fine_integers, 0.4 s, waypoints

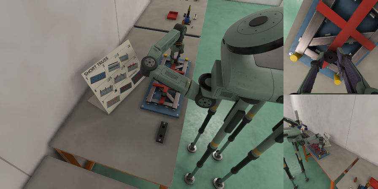R 436 -393 77, 0 0 -100, 86 51 0, 32. Base. Camera 416 707 919, 16 -63 -76, -97 -24 0
43613,-39335,7654,-15543,-27264,-9,3217,0,0,0

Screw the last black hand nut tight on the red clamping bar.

43659,-39422,7652,-21828,-22635,50,4348,2,-22,-1
